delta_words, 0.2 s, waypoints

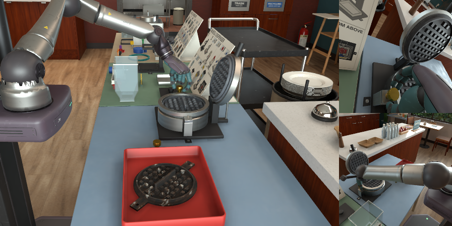R 54 473 1226, -2 100 0, 91 2 -42, 33, tips 15 23 124, 24 70 125, 6 71 125, -10 41 63, -21 40 56. Base. Camera 581, 1 44 90, 100 -2 0

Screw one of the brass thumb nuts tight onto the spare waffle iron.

R left 1 near 1 ccw 30 open 1t500500500i500500500m500500500r500500501l500500502 B500500500
